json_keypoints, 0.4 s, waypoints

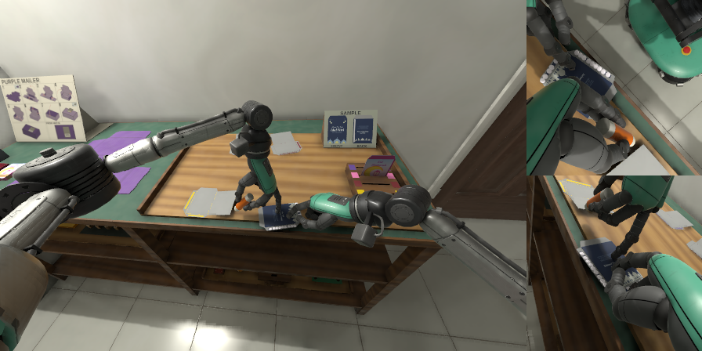R 463 26 778, -12 27 -96, 52 84 17, 0, tips 33 78 94, 28 105 123, 6 40 64, -10 37 58, -22 38 54. L 468 197 826, -22 59 -77, 9 80 59, 12, tips 16 -32 124, 21 -59 127, 4 -58 126, -18 -137 103, -20 -37 55. Base. Head 18 29. Camera 190 28 1204, 69 27 -67, 30 -95 -7
{"right": {"points": [477.4, -6.3, 892.3, 458.1, 17.4, 775.8, 468.6, 34.1, 779.2], "thumb": [33.2, 77.8, 94.5], "index": [28.2, 105.4, 122.7], "middle": [5.6, 39.8, 64.4], "ring": [-9.5, 37.3, 58.2], "little": [-21.7, 37.8, 54.3]}, "left": {"points": [495.2, 126.2, 919.3, 469.7, 210.1, 835.8, 466.9, 184.5, 817.0], "thumb": [15.5, -31.5, 123.9], "index": [21.1, -59.1, 126.9], "middle": [4.0, -57.6, 125.7], "ring": [-18.2, -137.5, 103.3], "little": [-20.4, -37.3, 54.7]}, "base": [0.0, 0.0, 0.000], "head": [0.315, 0.511]}

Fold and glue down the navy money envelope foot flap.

{"right": {"points": [411.4, 8.2, 893.7, 421.5, 28.5, 775.5, 434.2, 43.0, 780.7], "thumb": [33.1, 78.0, 94.8], "index": [28.4, 109.1, 121.6], "middle": [5.5, 39.9, 64.4], "ring": [-9.7, 37.5, 58.8], "little": [-21.4, 37.9, 54.2]}, "left": {"points": [494.7, 124.1, 912.1, 467.8, 205.9, 827.9, 465.7, 190.2, 815.7], "thumb": [16.5, -42.9, 120.7], "index": [20.6, -50.7, 123.9], "middle": [4.1, -52.9, 123.3], "ring": [-21.8, -140.0, 101.3], "little": [-20.2, -36.7, 55.3]}, "base": [0.0, -0.1, 0.000]}
